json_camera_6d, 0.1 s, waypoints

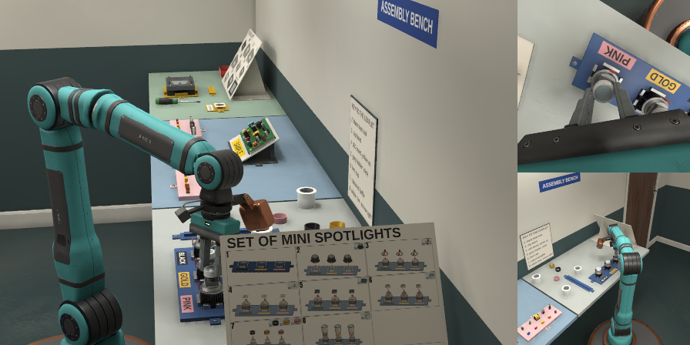R -105 212 1731, -8 97 22, -75 -21 63, 33. Base. Camera 858, -1 -95 -33
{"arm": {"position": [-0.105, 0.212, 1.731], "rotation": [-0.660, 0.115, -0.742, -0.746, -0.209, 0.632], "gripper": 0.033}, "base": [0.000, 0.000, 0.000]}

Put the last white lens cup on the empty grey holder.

{"arm": {"position": [-0.105, 0.218, 1.732], "rotation": [-0.652, 0.115, -0.750, -0.754, -0.207, 0.624], "gripper": 0.025}, "base": [0.000, 0.001, 0.000]}
